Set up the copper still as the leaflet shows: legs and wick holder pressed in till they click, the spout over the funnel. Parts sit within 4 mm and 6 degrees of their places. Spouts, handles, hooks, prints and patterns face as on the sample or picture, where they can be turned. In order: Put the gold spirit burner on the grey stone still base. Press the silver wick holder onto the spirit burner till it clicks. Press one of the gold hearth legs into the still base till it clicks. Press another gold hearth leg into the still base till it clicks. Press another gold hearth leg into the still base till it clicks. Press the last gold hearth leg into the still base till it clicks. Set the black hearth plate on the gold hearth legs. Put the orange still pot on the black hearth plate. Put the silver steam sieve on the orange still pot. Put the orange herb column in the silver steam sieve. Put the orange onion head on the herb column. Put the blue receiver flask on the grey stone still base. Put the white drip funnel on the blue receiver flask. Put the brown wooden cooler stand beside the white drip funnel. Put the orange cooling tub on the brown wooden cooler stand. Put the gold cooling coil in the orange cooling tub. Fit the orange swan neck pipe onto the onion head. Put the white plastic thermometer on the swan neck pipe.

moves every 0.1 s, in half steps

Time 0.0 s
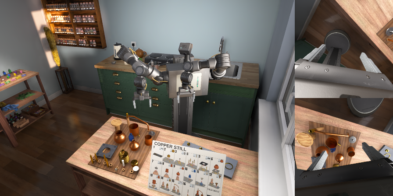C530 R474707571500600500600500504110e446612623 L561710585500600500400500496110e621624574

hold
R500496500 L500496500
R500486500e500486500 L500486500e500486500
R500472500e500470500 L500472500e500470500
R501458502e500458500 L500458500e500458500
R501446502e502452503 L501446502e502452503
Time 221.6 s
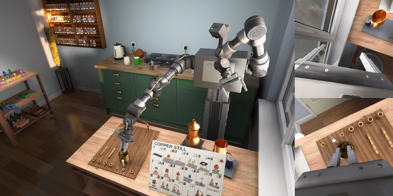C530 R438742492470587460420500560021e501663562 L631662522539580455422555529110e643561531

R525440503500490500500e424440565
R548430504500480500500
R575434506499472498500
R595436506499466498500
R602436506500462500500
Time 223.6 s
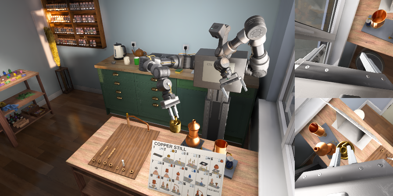C530 R531679491528587459417500444021e487620578 L631662523539580455422555529110e643562531

R599436485500462500500
R596440485500462500500
R596444485499462498500
R594462484499464498500
R592484483500464500500
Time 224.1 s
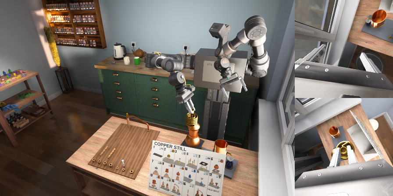C530 R555666487540587470440500420021e500611566 L631662523539580455422555529110e643562531

R591512481500464500500
R591534481500464500500
R591552481500464500500
R593560480500462500500
R592564478499462498500
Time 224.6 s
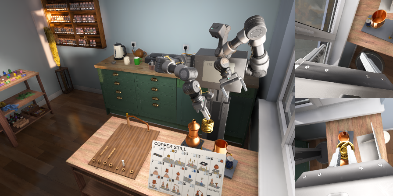C530 R578677482547587485469500405021e515614551 L631662522539580455422555529110e643562531

R590564477499464498500
R586564478500466500500
R580562480500468500500
R562558486500476500500
R538550491500486500500
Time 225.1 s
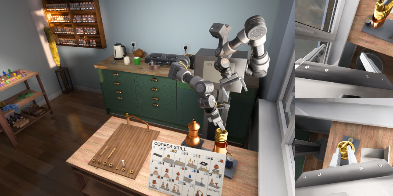C530 R597693477550586498495501400021e537622538 L631662522539580455422555529110e643562531

R518538497498492501500
R504524499
R498512501
hold
hold
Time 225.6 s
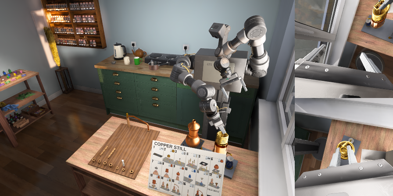C530 R599697476550587498497500400021e540625536 L631662523539580455422555529110e643562531

hold
hold
hold
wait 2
R502506499
R500514497
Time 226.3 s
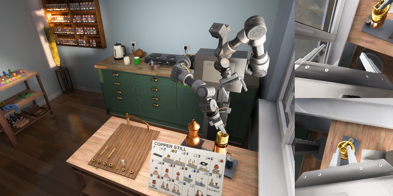C530 R599698476550587498497500400021e540625536 L631662523539580455422555529110e643562531

R499520498
R500520500
R500518500
R501516502
hold
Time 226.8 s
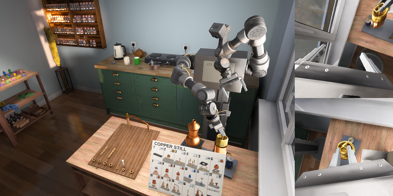C530 R599702476550587498497500400021e540629536 L631662522539580455422555529110e643562531

R501504502
hold
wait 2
R500512500
R500528500
R500540500
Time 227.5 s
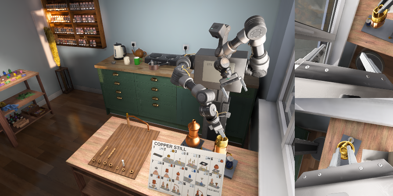C530 R599706476550587499497500400021e540631536 L631662523539580455422555529110e643562531

R500540500
R500542500
R498542501
R498536501
R500526500
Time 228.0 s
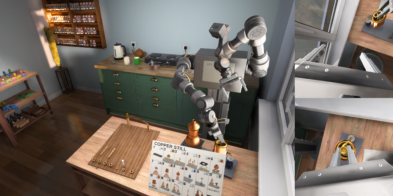C530 R599716476550587499497500400021e541637535 L631662522539580455422555529110e643562531

R500518500
R500514500
R501508502
hold
hold
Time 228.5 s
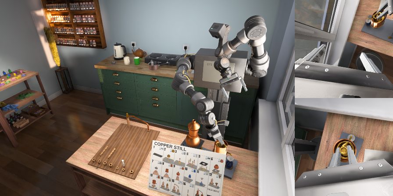C530 R599719476550587498497500400021e542639535 L631662523539580455422555529110e643561531

R500502500
hold
R500504500500500500510
R501502502500500500509
hold
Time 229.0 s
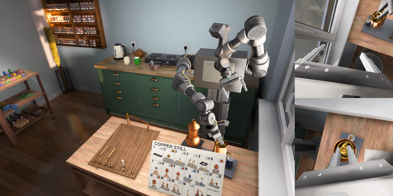C530 R599719476550587499497500400028e542639535 L631662523539580455422555529110e643562531

R500502500
hold
hold
hold
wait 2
R500486500
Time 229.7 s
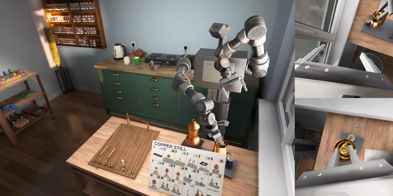C530 R599719476550587499497500400030e542640535 L631662523539580455422555529110e643562531

R498470501
R494452505501504502500
R484442512500512503500
R467440520501522504500
R452448529500532507500
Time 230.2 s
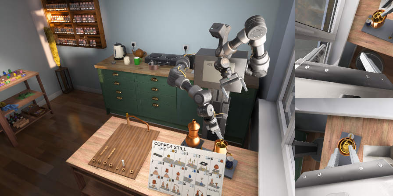C530 R594707479547588494486500401030e534632537 L631662522539580455421555529110e643562531

R444452535502538509500
R444454535503538508500
R444456535503538508500
R444458535503538508500
R443458538503538508500
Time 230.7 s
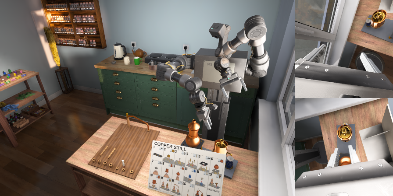C530 R580696488537591481454500411030e516625547 L631662522539580455422555529110e643562531

R443458538506538508500
R441458537506538508500
R443462538508538507500
R443472538508538507500
R443484538508540507500
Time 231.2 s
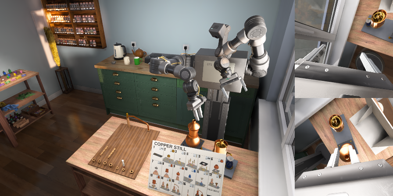C530 R565687498523594475427500432030e506617557 L631662523539580455422555529110e643562531

R443496538506538505500
R443500538506538505500e474478532
R442504539508538504500e478468534
R445506539509538506500e481470532
R444512542509538506500e483474530
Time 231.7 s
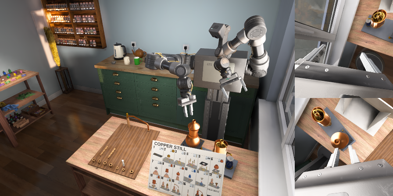C530 R551688508511596475408500460030e500612565 L631662523539580455422555529110e643562531

R444514542508538504500e483478530
R443516541510538503500e479490528
R443518541510540503500e478498527
R443518541508540501500e483486530
R445516539508538501500e483482533
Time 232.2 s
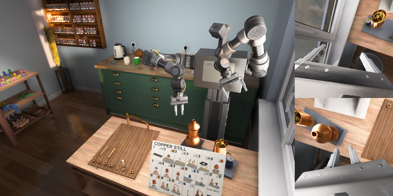C530 R536692518502598480400500493030e495608573 L631662522539580455422555529110e643562531

R446516541510538500500
R445518544510538500500
R444518542510538500500e480494533
R444518542509538498500e485486534
R446516541509540498500e481496534
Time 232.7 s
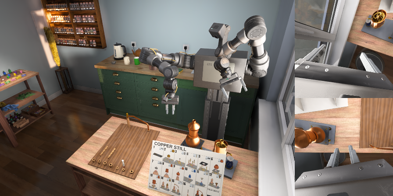C530 R522696529497599489404500527030e490607581 L631662522539580455422555529110e643561531

R449516541509538498500
R449516541509538498500
R446516541508538497500
R446518541508538497500
R447518543506538495500
